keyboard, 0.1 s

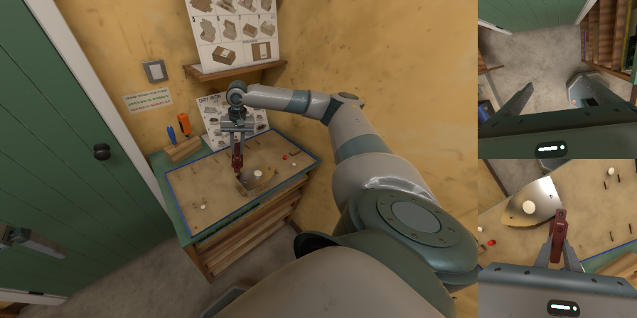R -6 479 539, -1 100 0, -100 -1 1, 27. L -533 479 89, 0 100 0, 83 0 56, 128. Base. Head -34 44. Camera 621, 0 70 71, 100 0 0

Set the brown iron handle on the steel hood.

R> d5 s2 q11 x9
